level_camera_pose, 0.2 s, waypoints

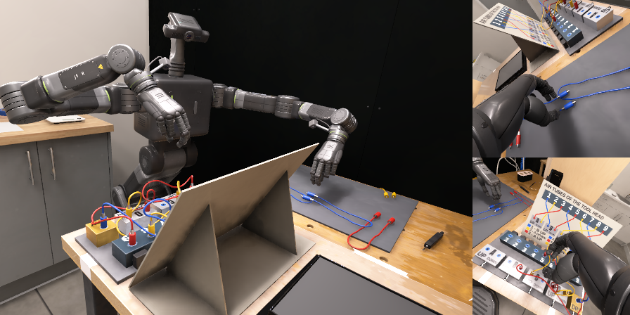R -142 203 726, 15 97 21, 82 0 -58, 27, tips 15 26 124, 24 68 125, 6 68 125, -10 40 66, -21 39 60. L 314 356 902, 0 100 0, 60 0 80, 25, tips 15 -27 124, 23 -67 125, 6 -67 125, -10 -40 66, -21 -39 60. Base. Camera 1292, 3 32 95, 100 -8 0
R464551431515597521582500442027t500500500i500500500m500500500r500500500l500500500 L578589475500600500560500580025t500500500i500500500m500500500r500500500l500500500 B500500500

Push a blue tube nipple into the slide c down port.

L576595478500600500560500580023t500501500i501500500m501500500r499500500l500500499
